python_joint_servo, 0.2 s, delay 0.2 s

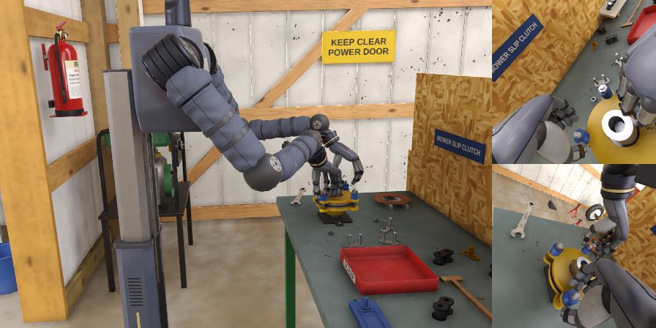R joints 36 2 -66 82 24 -60 16, 469 148 108, 0 0 -100, 63 78 0, 36, tips 15 21 124, 21 72 125, 4 73 126, -13 73 121, -28 74 109. L joints 19 34 -22 92 41 -61 -5, 566 256 125, 1 0 -100, -91 41 -1, 36, tips 15 -22 124, 21 -72 125, 4 -72 125, -13 -72 121, -27 -74 110. Torso joints 927. Base. Camera 278 -1216 553, -4 97 -24, 100 4 -3
right.servo_j([0.636, 0.037, -1.152, 1.439, 0.424, -1.052, 0.279])
right.gripper.move(0.036)
right.move_thumb(0.015, 0.021, 0.124)
right.move_index(0.021, 0.072, 0.125)
right.move_middle(0.004, 0.073, 0.126)
right.move_ring(-0.013, 0.073, 0.121)
right.move_little(-0.028, 0.074, 0.109)
left.servo_j([0.338, 0.594, -0.383, 1.607, 0.723, -1.058, -0.091])
left.gripper.move(0.036)
left.move_thumb(0.015, -0.022, 0.124)
left.move_index(0.021, -0.072, 0.125)
left.move_middle(0.004, -0.072, 0.125)
left.move_ring(-0.013, -0.072, 0.121)
left.move_little(-0.027, -0.074, 0.110)
torso.move(0.927)
base.move(0.000, 0.000, 0.000)

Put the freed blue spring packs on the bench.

right.servo_j([0.633, 0.041, -1.152, 1.441, 0.421, -1.046, 0.279])
left.servo_j([0.325, 0.583, -0.395, 1.566, 0.711, -1.019, -0.110])
left.move_index(0.021, -0.073, 0.125)
left.move_middle(0.003, -0.072, 0.125)
